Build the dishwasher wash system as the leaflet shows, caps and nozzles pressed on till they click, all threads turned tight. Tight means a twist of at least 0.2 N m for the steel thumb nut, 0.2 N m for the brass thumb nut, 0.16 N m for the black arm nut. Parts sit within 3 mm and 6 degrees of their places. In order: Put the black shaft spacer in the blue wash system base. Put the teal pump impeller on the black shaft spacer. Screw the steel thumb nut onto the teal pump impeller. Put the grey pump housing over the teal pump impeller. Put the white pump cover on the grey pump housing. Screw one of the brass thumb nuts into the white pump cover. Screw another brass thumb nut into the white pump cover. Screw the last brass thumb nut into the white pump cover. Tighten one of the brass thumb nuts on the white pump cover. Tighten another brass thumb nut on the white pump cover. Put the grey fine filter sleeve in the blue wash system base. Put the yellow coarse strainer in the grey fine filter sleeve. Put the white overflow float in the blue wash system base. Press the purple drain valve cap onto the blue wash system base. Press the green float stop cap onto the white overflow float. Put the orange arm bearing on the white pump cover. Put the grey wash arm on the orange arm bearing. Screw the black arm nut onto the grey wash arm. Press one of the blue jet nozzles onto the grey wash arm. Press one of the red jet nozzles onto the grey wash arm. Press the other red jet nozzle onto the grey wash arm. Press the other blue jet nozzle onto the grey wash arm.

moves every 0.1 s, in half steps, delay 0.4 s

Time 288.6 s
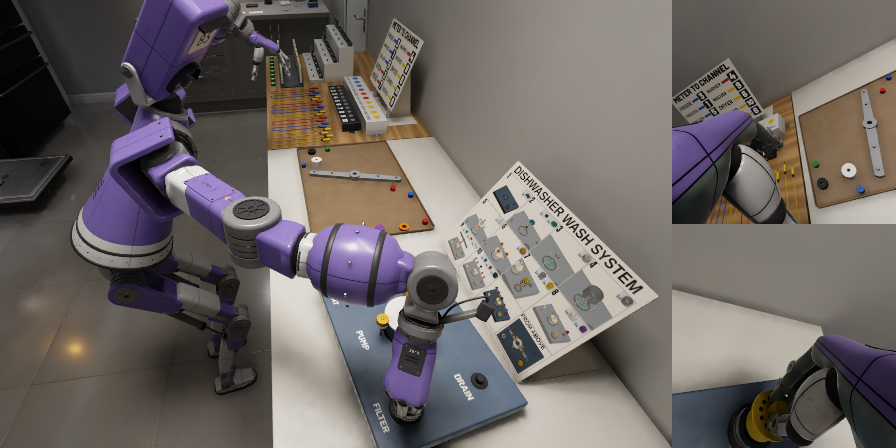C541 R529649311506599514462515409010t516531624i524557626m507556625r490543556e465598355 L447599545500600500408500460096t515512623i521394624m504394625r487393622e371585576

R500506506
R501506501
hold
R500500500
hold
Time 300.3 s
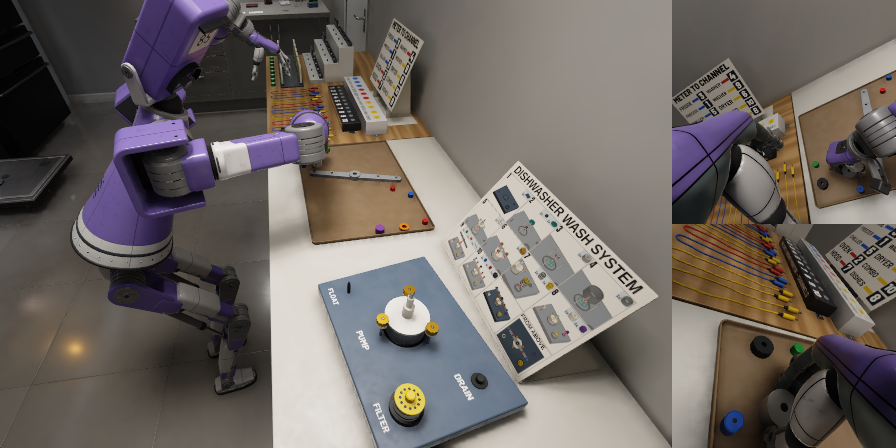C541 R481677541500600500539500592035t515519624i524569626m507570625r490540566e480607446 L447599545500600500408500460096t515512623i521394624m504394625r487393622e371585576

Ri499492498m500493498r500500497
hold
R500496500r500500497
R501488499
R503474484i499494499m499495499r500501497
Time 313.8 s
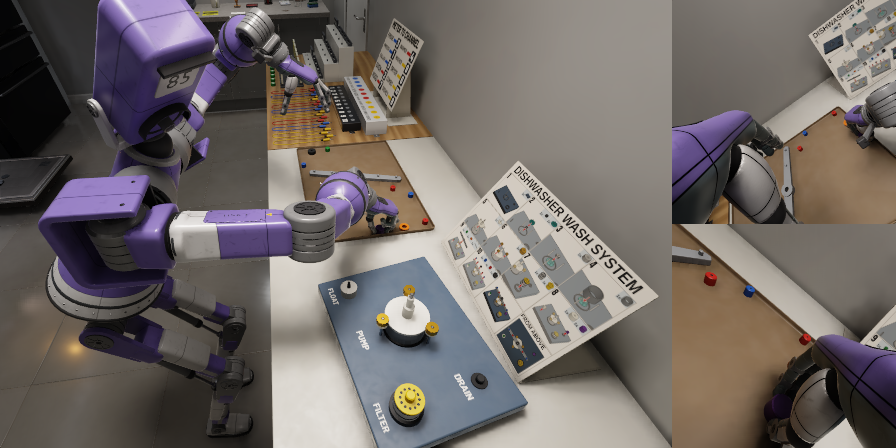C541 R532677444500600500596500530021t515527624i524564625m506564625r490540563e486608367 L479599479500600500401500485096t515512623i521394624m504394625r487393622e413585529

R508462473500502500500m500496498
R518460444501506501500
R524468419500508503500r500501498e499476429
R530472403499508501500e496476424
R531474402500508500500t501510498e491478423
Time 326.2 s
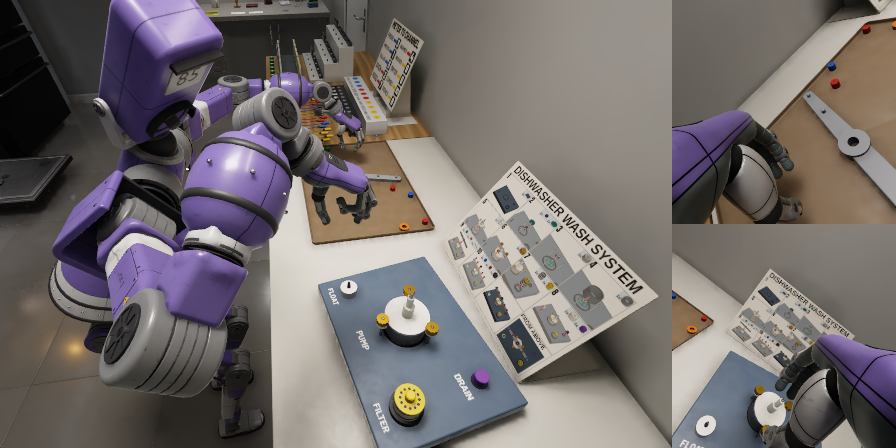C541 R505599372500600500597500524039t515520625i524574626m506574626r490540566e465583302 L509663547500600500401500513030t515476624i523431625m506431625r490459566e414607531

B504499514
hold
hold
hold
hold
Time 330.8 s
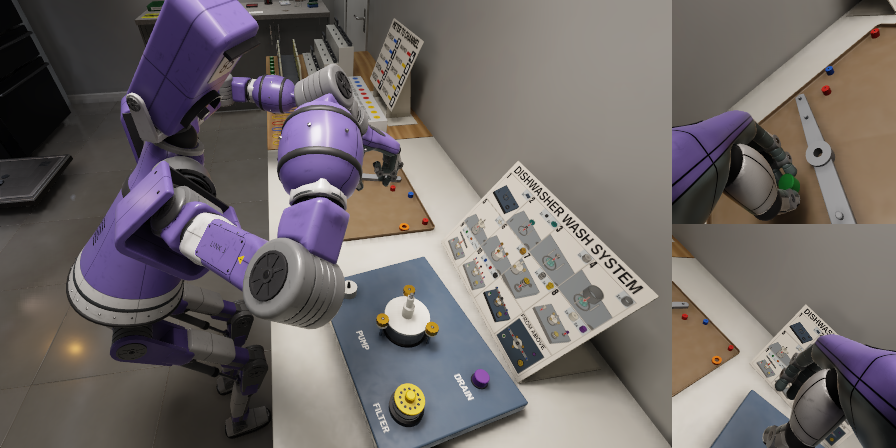C541 R517599394500600500591500540039t515520625i524574626m506574626r490540566e486582316 L505660522500600501400500495012t515467624i524440626m506441625r490457557e407604534

L531470399e564486477
L531470399e569486471
L530474401e566482468
L528484402
L524496422
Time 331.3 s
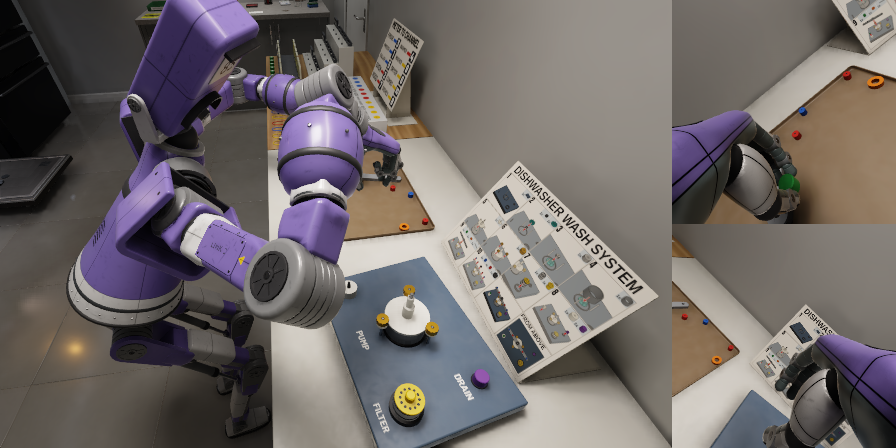C541 R517599394500600500591500540039t515520625i524574626m506574626r490540566e486583316 L512652497500600500400500495012t515467624i524440626m506441625r490457557e419601531

L517512445
L510512471
hold
hold
L499500501
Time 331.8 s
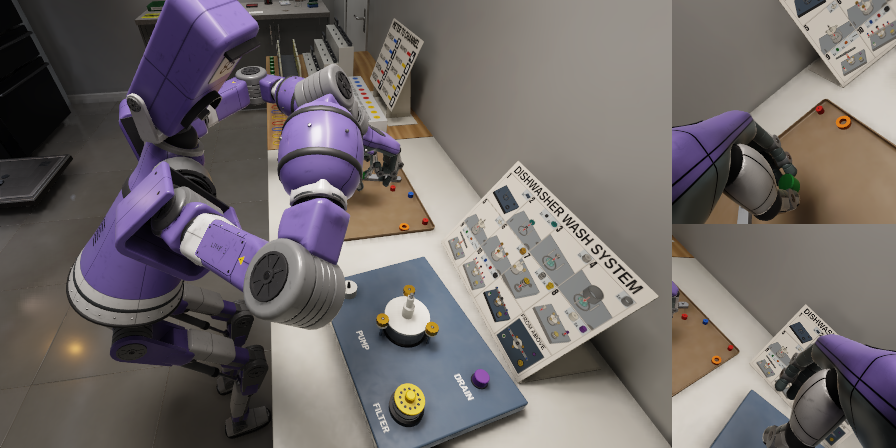C541 R517599394500600500591500540039t515520625i524574626m506574626r490540566e486583316 L520649472500600500400500495012t515467624i524440626m506441625r490457557e438599521

B499500499
B497499492
B491496480
B485493465
B479491451
B474490442
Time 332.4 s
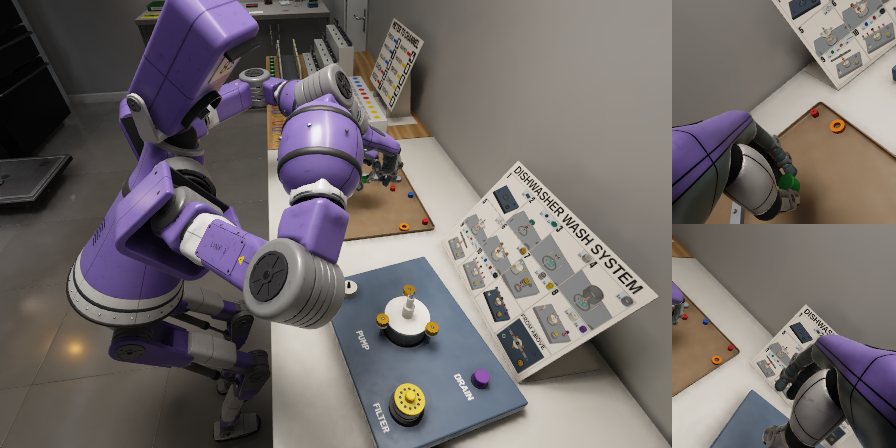C541 R517599393500600500592500540039t515520625i524574626m506574626r490540566e485583315 L520650470500600500400500496012t515467624i524440626m506441625r490457557e440599520

B470489434
B468488429
B469487428
B469487427
B471489433
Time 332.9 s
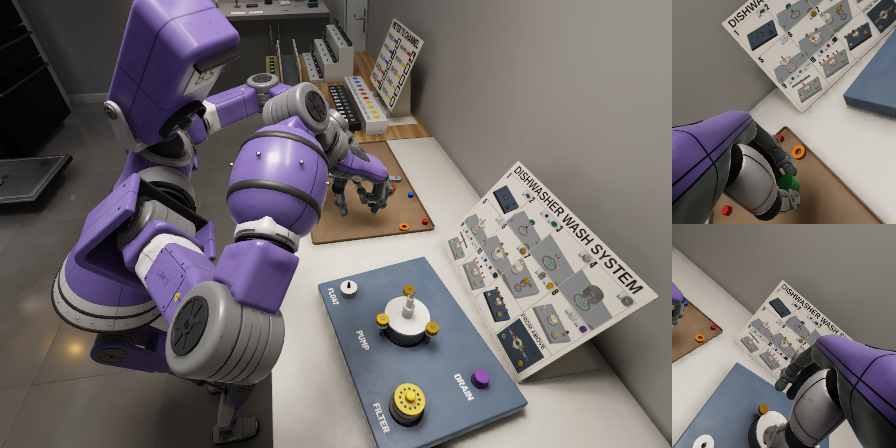C541 R505599366500600500597500524039t515520625i524574626m506574626r490540566e457583291 L521650441500600500401500512012t515467624i524440626m506441625r490457557e451599501

B474490441
B478492450
B484494464
B491496478
B496498491
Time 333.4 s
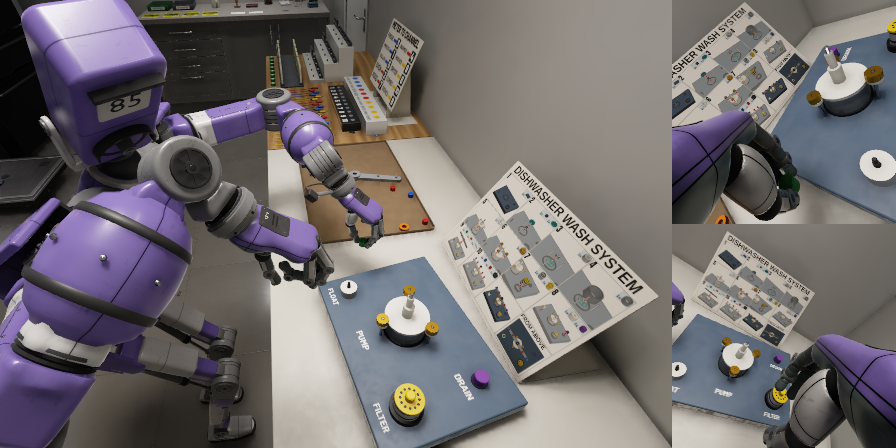C541 R477599327500600500600500498039t515520625i524574626m506574626r490540566e412583268 L513649395500600501407500538012t515467624i524440626m506441625r490457557e460599472

Lt502490498i499507498r500499499
hold
hold
hold
L500502500
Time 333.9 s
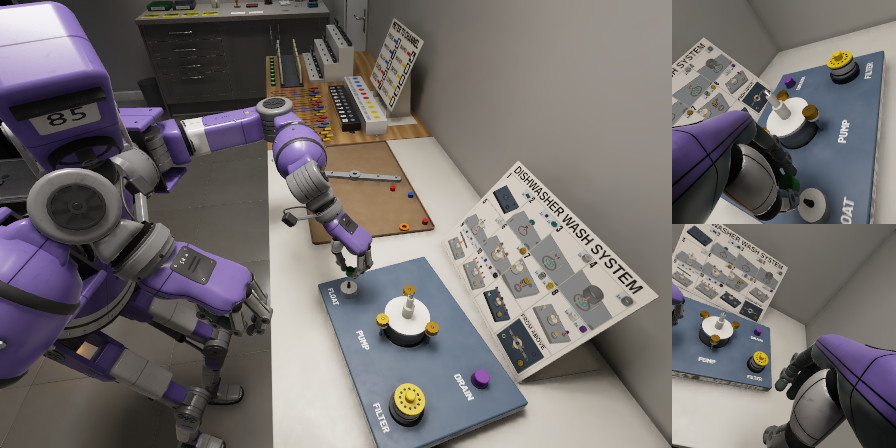C541 R464599315500600500599500489039t515520625i524574626m506574626r490540566e398583263 L506649380500600501411500546012t515467624i524440626m506441625r490457557e461599464

L497520503
L495538503
L495540503
L497530500
L500522500
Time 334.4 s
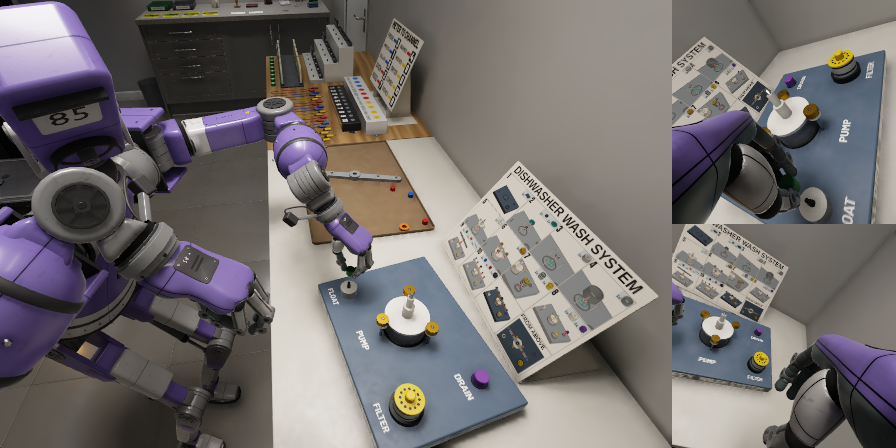C541 R465599315500600500599500489039t515520625i524574626m506574626r490540566e398583263 L507650380500600500411500546012t516468625i524441626m506441625r489456556e461600464

L500514500
L500510500
L500510500
hold
hold
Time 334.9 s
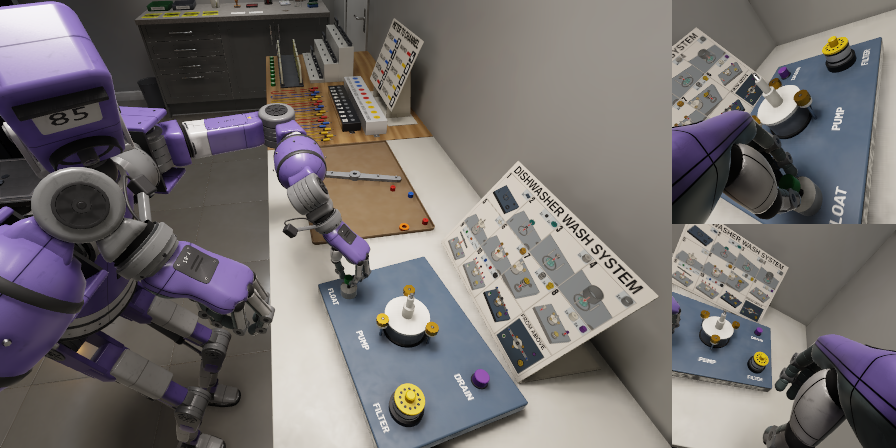C541 R465599315500600500599500489039t515520625i524574626m506574626r490540566e398583263 L506658381500600500411500546012t516468625i524441626m506441625r489456556e461604464

hold
L500496500
L500484500
L500470500
L500462500t500488497i498506498e500474500
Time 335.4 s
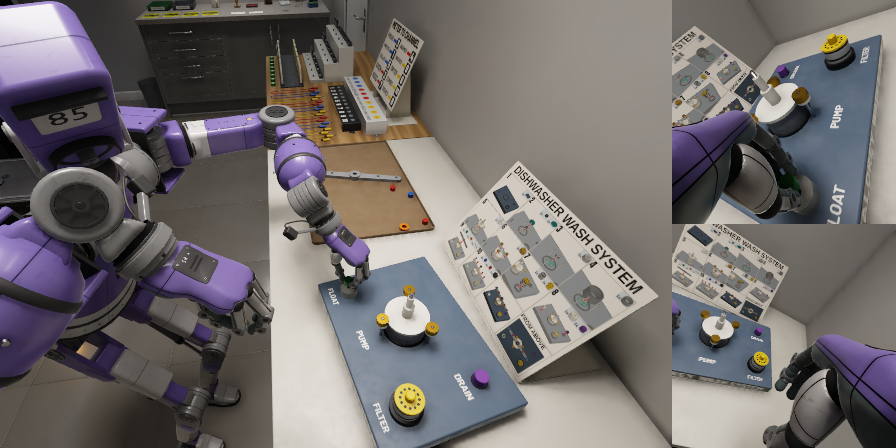C541 R465599315500600500599500489039t515520625i524574626m506574626r490540566e398583263 L506659380500600500411500546012t516468625i524441626m506442625r489456556e461605464

L500462500
L500466500
L500480500
hold
L500500500
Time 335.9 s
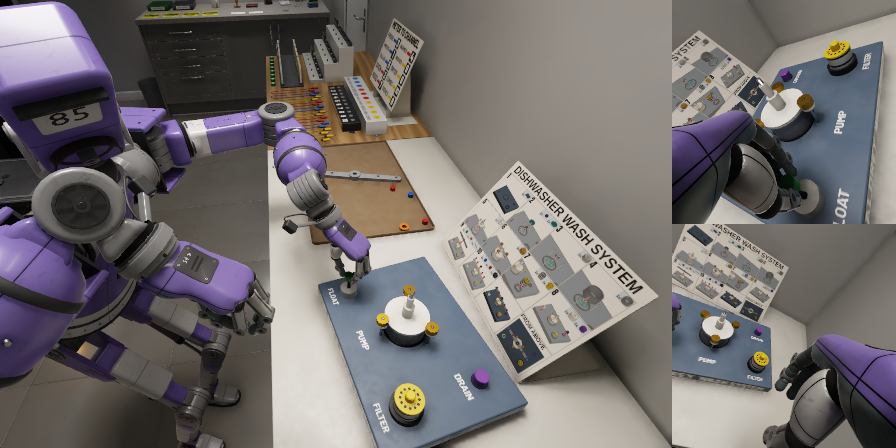C541 R465599315500600500599500489039t515520625i524574626m506574626r490540566e398583263 L506653381500600500411500546012t516468625i524441626m506441625r489456556e461600464

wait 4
L501500501
hold
hold
hold
L499522499
L499540499
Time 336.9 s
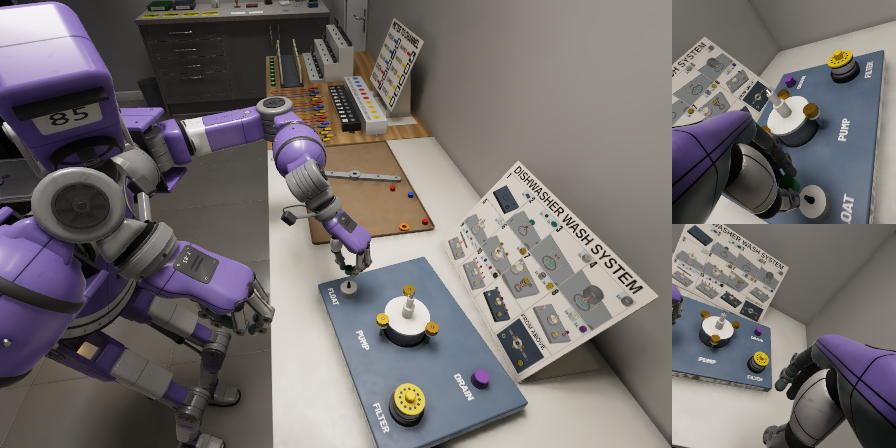C541 R465599315500600500599500489039t515520625i524574626m506574626r490540566e398583263 L506649381500600500411500546012t515468625i524440626m506441625r489456556e461599464

L500542500
L500532500
L500522500
L500514500
L500512500
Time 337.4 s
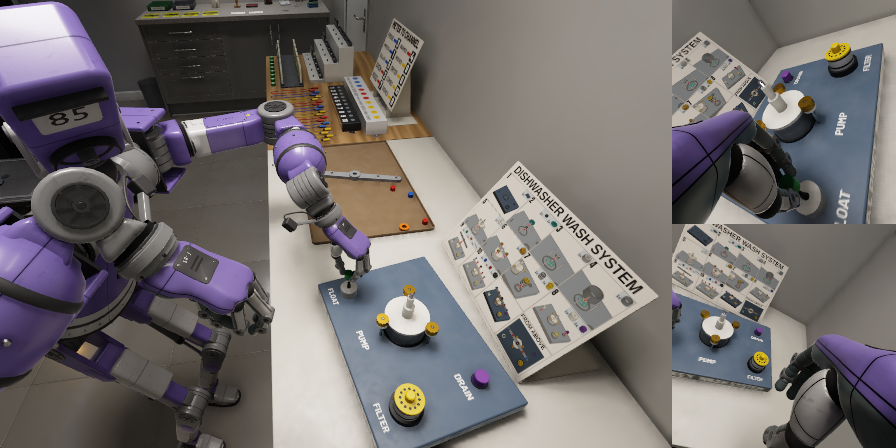C541 R465599315500600500599500489039t515520625i524574626m506574626r490540566e398583263 L506655381500600500411500546012t515468625i524440626m506441625r489456556e461603464

L500510500
hold
hold
hold
L500502500t502481493i499510496m499507497r500501501
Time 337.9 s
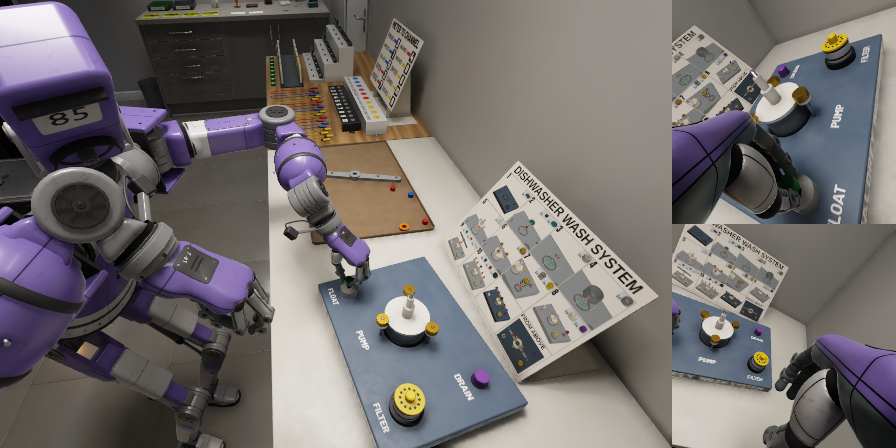C541 R465599315500600500599500489039t515520625i524574626m506574626r490540566e398583263 L506660381500600500411500546012t515468625i523440626m506441625r489456556e461605464

Lt504471488i498514494m499511495
L500504500t504469486i497515494m499513494
Lt504470487i496516494
Lm500513494r500500499
L501502499i497517493
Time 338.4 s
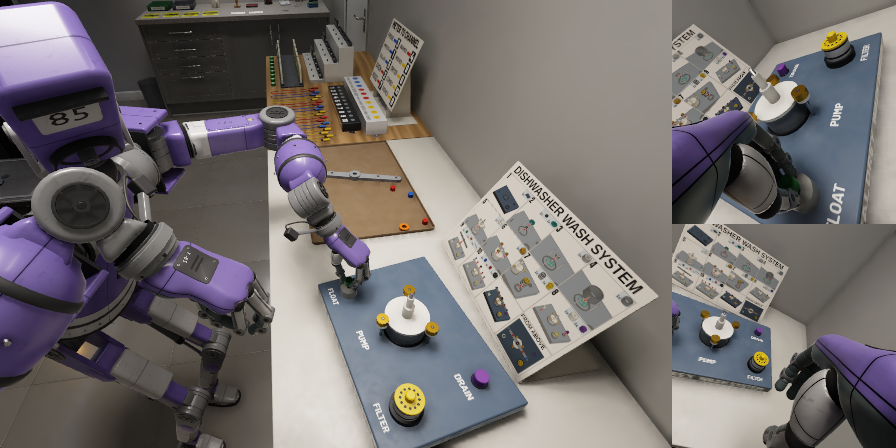C541 R465599315500600500599500489039t515520625i524574626m506574626r490540566e398583263 L506660381500600500411500546010t515467624i524441625m506441625r490457556e461605464

L501506499
L499510499
L499512499
L500516500
L500518500e500502500
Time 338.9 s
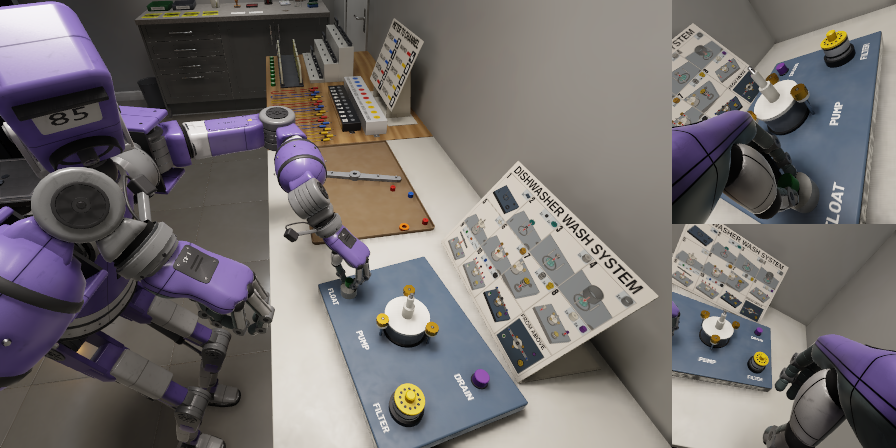C541 R465599315500600500599500489039t515520625i524574626m506574626r490540566e398583263 L506661381500600500411500546010t514466624i524441625m506441625r490457556e461606464

L500520500e500502500
hold
hold
L499512499t506471488i497514495m500511495r500499500
L499506499t506474490i498513496m500510496
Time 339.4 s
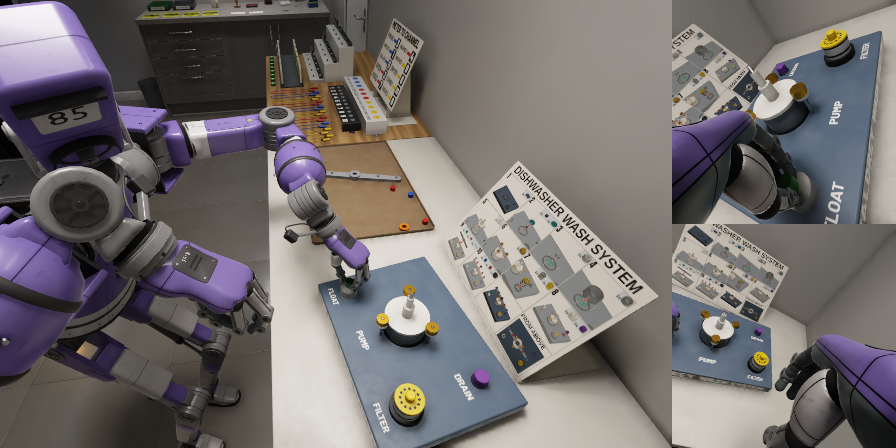C541 R464599315500600500599500489039t515520625i524574626m506574626r490540566e398582263 L506662381501600500411501546010t514467624i524442625m506442625r490457556e461606464

L499500499t505476491i498512496m500509497
L499498499t505477492
L500494497t504479492i497511496m499509496
L500492497t504479493
Lt504480493
Li498511496m500508496
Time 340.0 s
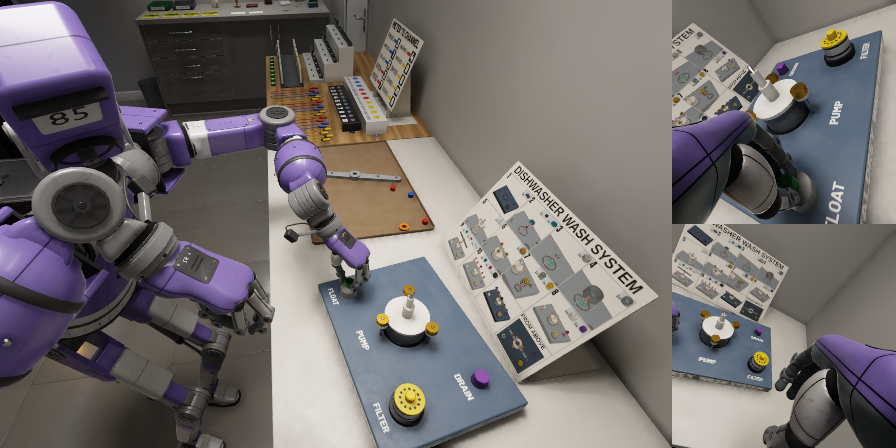C541 R465599315500600500599500489039t515520625i524574626m506574626r490540566e398583263 L506661381500600500411500546011t515467624i524441626m507441626r490456556e461605464

Li498510496
hold
Lt504485495i499508497m499506497
L499498499t501495499i500503499m500502499
L499502499t500501500i500499500m500499500
Lt500501500
L500496500t500501500i499498500m500498500
L502478504500498500500t501502500i500497500m500498500
L509464514500496500500t501505500i500494500m500494500r500501502
L525470538500488500500t501509499i500490500m500490500r500501505
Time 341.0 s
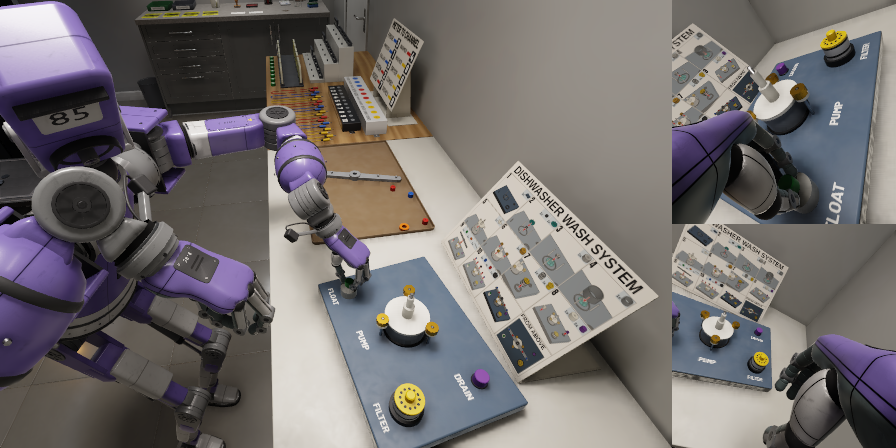C541 R465599315500600500599500489039t515520625i524574626m506574626r490540566e398582263 L506661381500600500411500546014t514469625i524440626m506440626r490456556e461605464

L540486563501478501500t500510500i500488500m500488500r500501505e487488526
L553498579500472500500t500507500i500492500r500501505e485492529
L557506583500472500500r500501505e483498531
L556510585500472500500r500501504
L554510583500472500500r500501503
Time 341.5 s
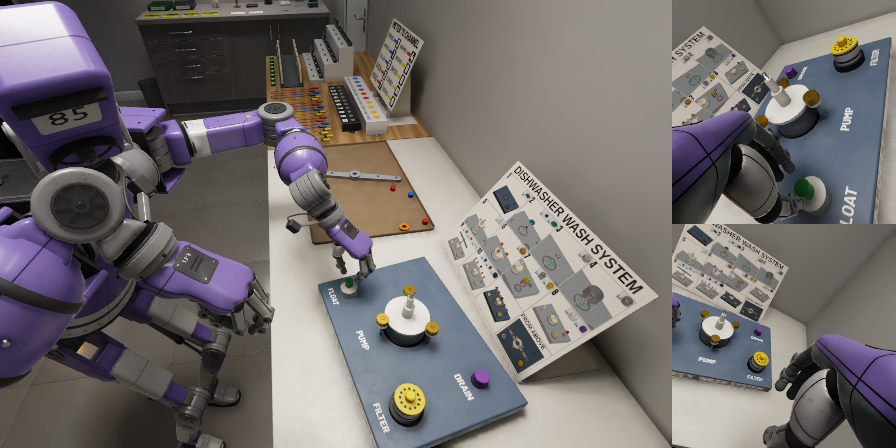C541 R465599315500600500599500489039t515520625i524574626m506574626r490540566e398582263 L508655384500600500410500543026t515474625i524433626m506433626r490457558e460603466

L557508583501472499500
L557510583501472499500
L556510585500472500500e497500506
L557510586500470500500e499498501
L556508582501472499500
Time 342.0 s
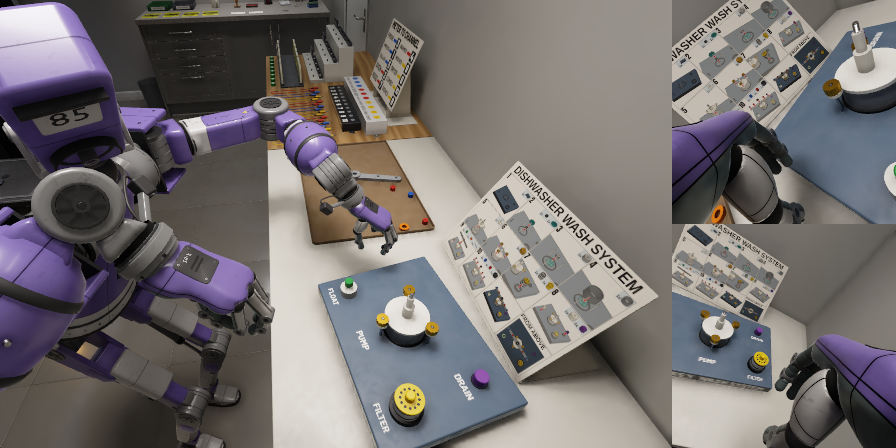C541 R465599315500600500599500489039t515520625i524574626m506574626r490540566e398583263 L523656406500600500402500518041t515481625i524425626m506425626r490459565e456603473

L556510582501472499500
L553514579501472499500
L551516575501474499500
L540520560501480499500
L528520541501486499500
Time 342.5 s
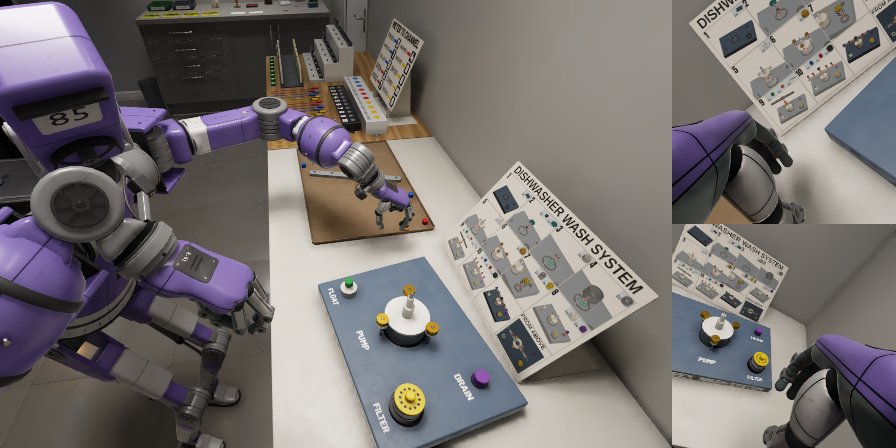C541 R465599315500600500599500489039t515520625i524574626m506574626r490540566e398583263 L540659431500600500401500489041t515481625i524425626m506425626r490459566e456605474

L515512522501492499500
L505504507
hold
hold
L501528499e501506496
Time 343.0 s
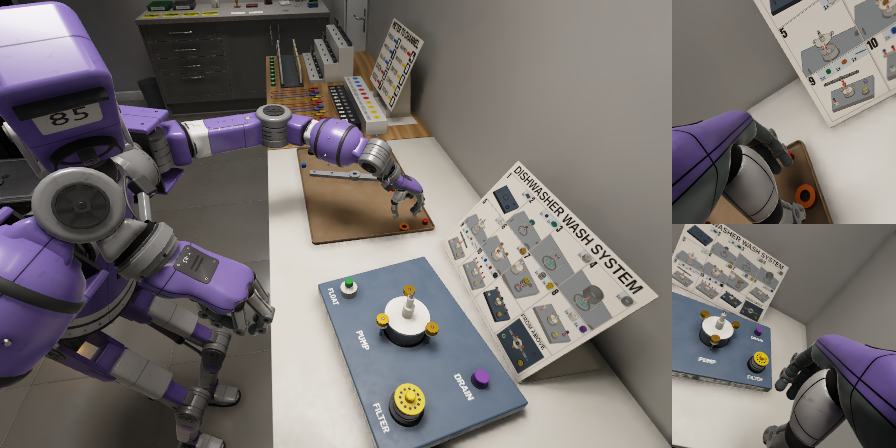C541 R465599315500600500599500489039t515520625i524574626m506574626r490540566e398583263 L551664447500600500405500470041t515481625i524425626m506425626r490459566e458608470

L501554499e504518490
L501558499e504524490
L503546500
L500534500
L500522500
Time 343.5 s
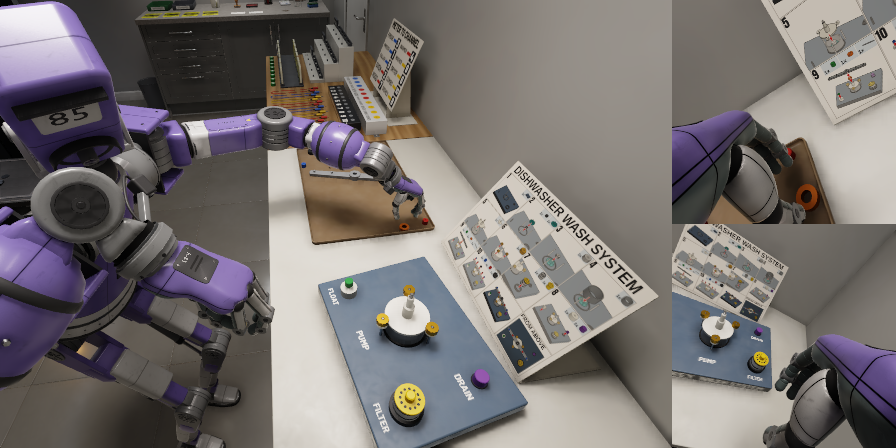C541 R465599315500600500599500489039t515520625i524574626m506574626r490540566e398583263 L551668447500600501405500470041t515481625i524425626m506425626r490459566e458608469

L500514500
hold
hold
hold
L500506500500500500500t501494500i500506500m500506500
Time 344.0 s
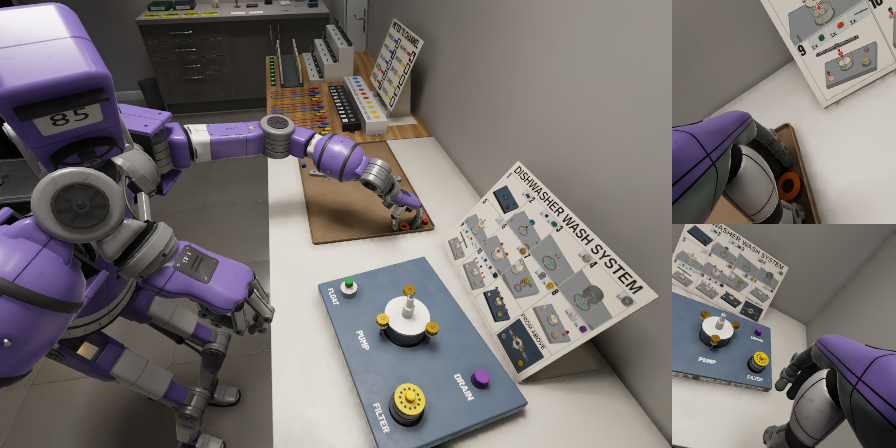C541 R464599315500600500599500489039t515520625i524574626m506574626r490540566e398583263 L551677447500600501405500470042t515482625i524425626m506425626r490459566e459613467

hold
Li500506500m500506500
Lt501493500i500506500m500506500
Li500506500m500506500
Lt501493500i500506500m500506500
Lt500492499i500506499m500506499
Lt500496499i500507499m500506499
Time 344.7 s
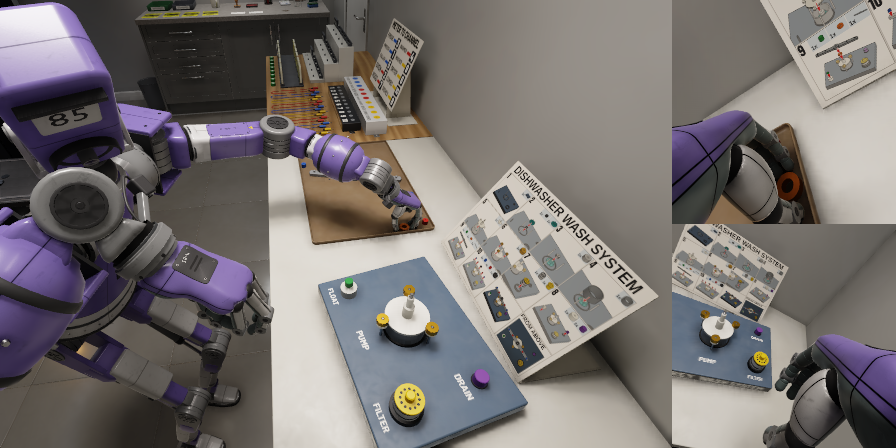C541 R464599315500600500599500489039t515520625i524574626m506574626r490540566e398583263 L551677447500600500405500470033t514479625i524432626m506431626r490459566e459613467

Lt501492498i499502499m500502499
Lt501487497i499503499m500503498r500500498
Lt501485497r500500497
L500506503i499504499
L500504503t501487498r500500497
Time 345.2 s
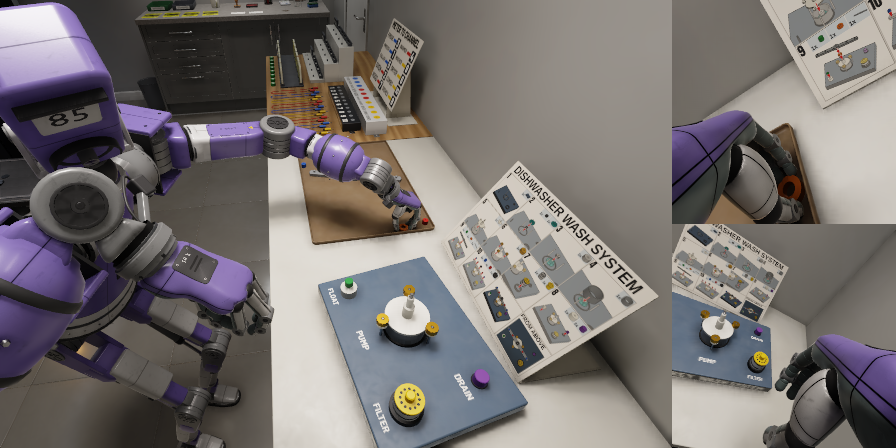C541 R465599315500600500599500489039t515520625i524574626m506574626r490540566e398583263 L551677447500600500405500470025t514478625i524439626m506439626r490459566e459613467

L500498503m500504499r500500497
L500484497
L498464487500502500500i499506498m499505498r500499497
L495450463500508500500
L489446434500514500500
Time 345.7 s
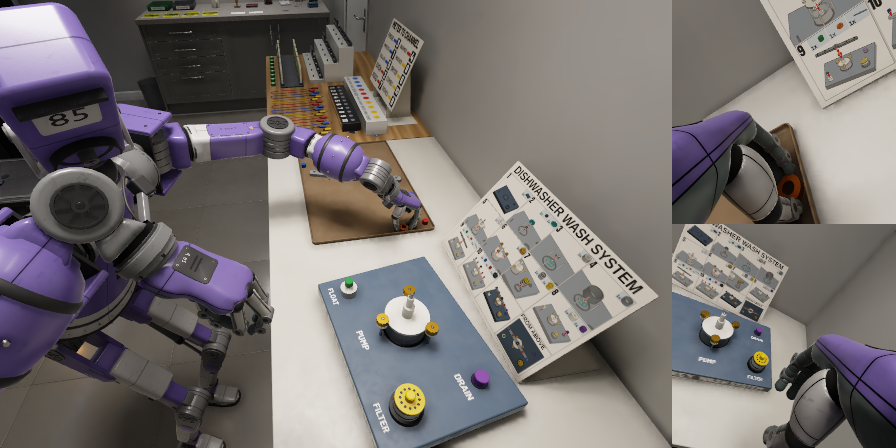C541 R465599315500600500599500489039t515520625i524574626m506574626r490540566e398583263 L551677447500600500405500470024t515476625i524437626m507437625r490459561e459613467

L487444413500520500500m500505498r500499497e508470488
L485446406500522500500e512470481
L484446400500522500500e511472475
L485452403499520501500e514478469
L485450403499522501500e514476467
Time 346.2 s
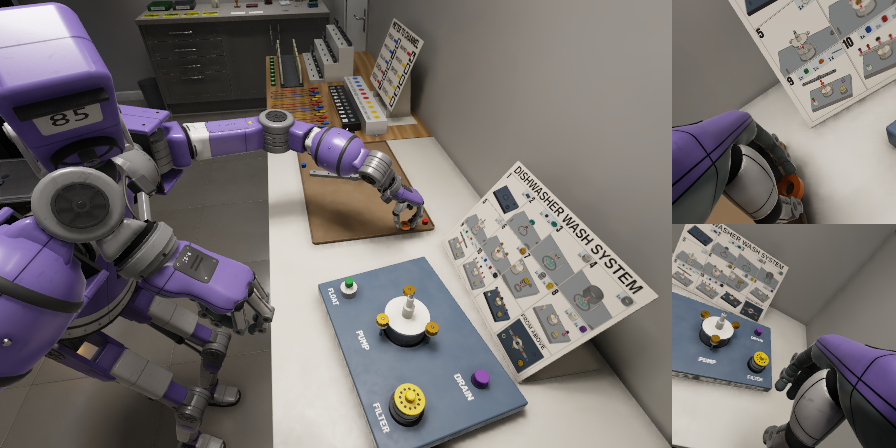C541 R465599315500600500599500489039t515520625i524574626m506574626r490540566e398583263 L549665435500600500402500479023t515476625i524437626m506437625r490458558e460608467

L485448403500522500500
L484446400500522500500
L483448402499522501500
L484448400499522501500
L486448404500520500500e512472441
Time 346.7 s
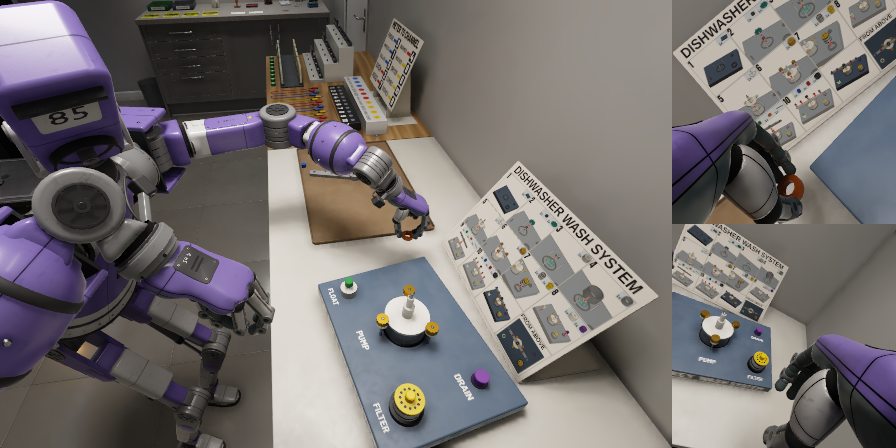C541 R465599315500600500599500489039t515520625i524574626m506574626r490540566e398582263 L545651408500600500400500499023t515476625i524437626m506437625r490458556e463601459

L485448403500522500500e509470439
L485448403500522500500e507470432
L483450402500522500500
L485454403500520500500
L487472416500518500500
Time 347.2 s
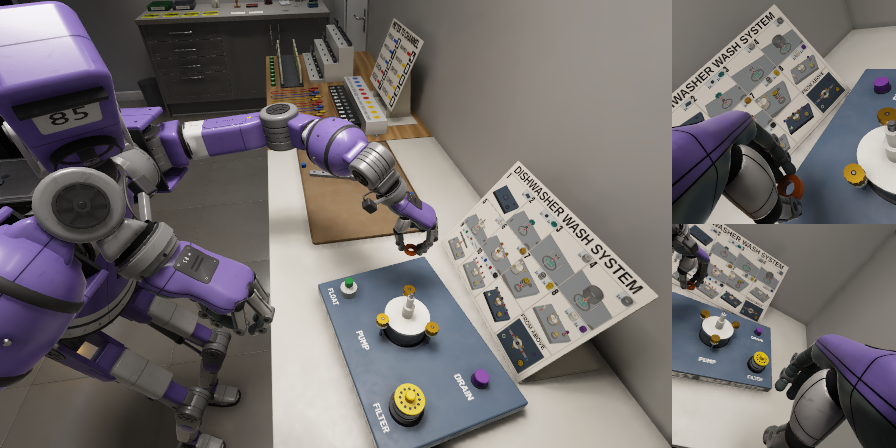C541 R465599315500600500599500489039t515520625i524574626m506574626r490540566e398583263 L541637382500600500402500519023t515476625i524437626m506437625r490458556e467594444

L488494430499516499500
L492510455499510499500
L496508480
hold
hold
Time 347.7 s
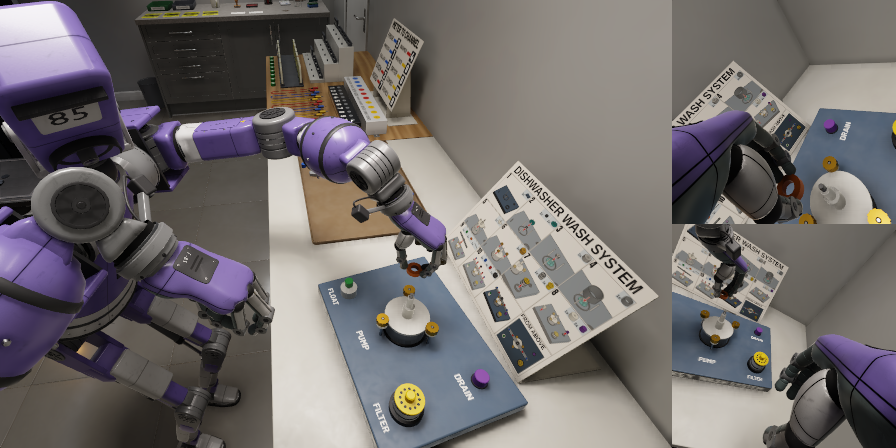C541 R465599315500600500599500489039t515520625i524574626m506574626r490540566e398582263 L537628360499600500407499536023t515476625i524437626m506437625r490458556e467590428

L504520501
L506538500
L504540498
L500532500
L500524500
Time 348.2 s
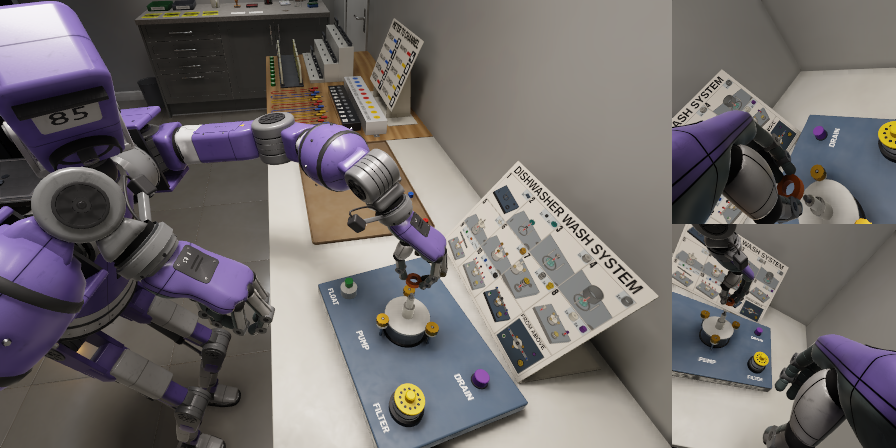C541 R465599315500600500599500489039t515520625i524574626m506574626r490540566e398582263 L536631356500600500408500538023t515476625i524437626m506437625r490458556e467592424

L500516500
L500514500
L500512500
L500512500
L500510500
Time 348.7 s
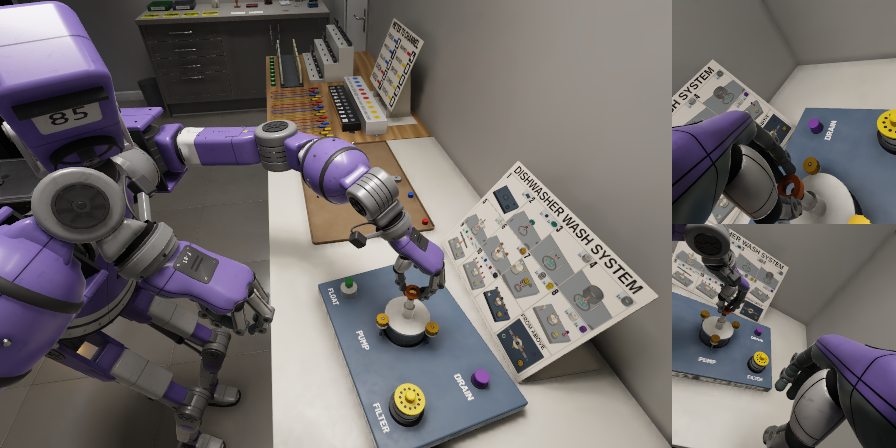C541 R465599315500600500599500489039t515520625i524574626m506574626r490540566e398582263 L537638356500600500408500538023t515476625i524437626m506437625r490458556e467596424

L501510501
L501510501
L500508500
hold
hold
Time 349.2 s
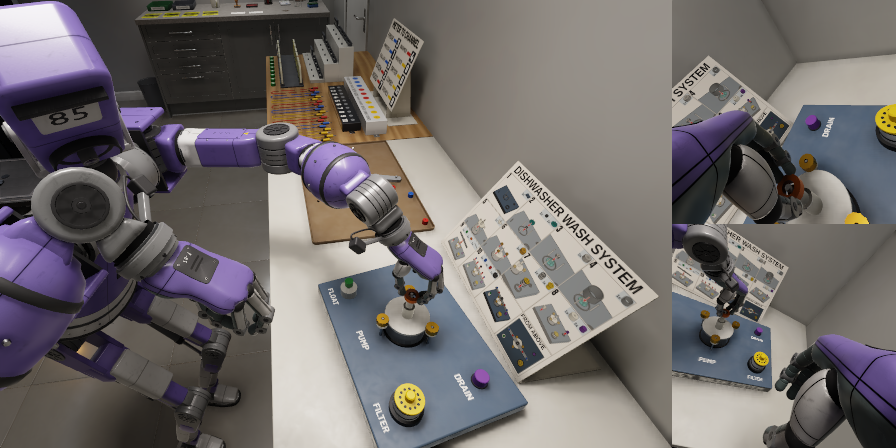C541 R465599315500600500599500489039t515520625i524574626m506574626r490540566e398582263 L537641356500600500408500538023t515476625i524438626m506437625r490458556e468598424

hold
L501510501e501496499
L501520501
L501524501
L500524500
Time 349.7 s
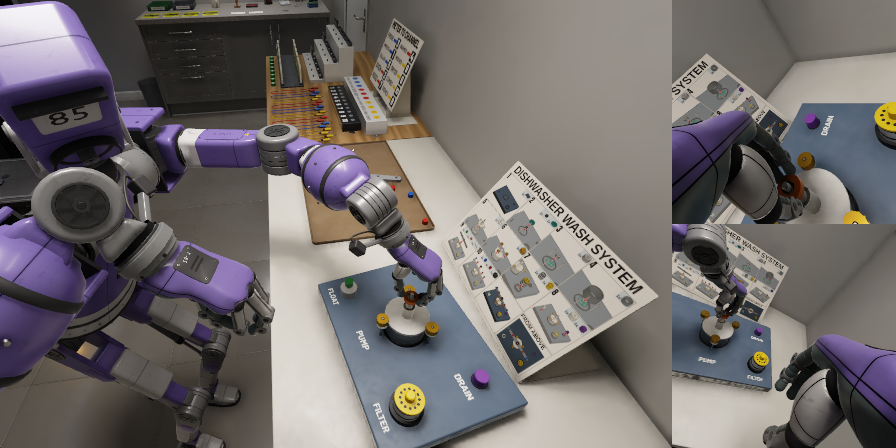C541 R465599315500600500599500489039t515520625i524574626m506574626r490540566e398582263 L537642356500600500408500538023t515476625i524438625m506437625r490458556e468599424

L500518500t500488498m500504499r500499500
L500510500
L500506500
hold
hold
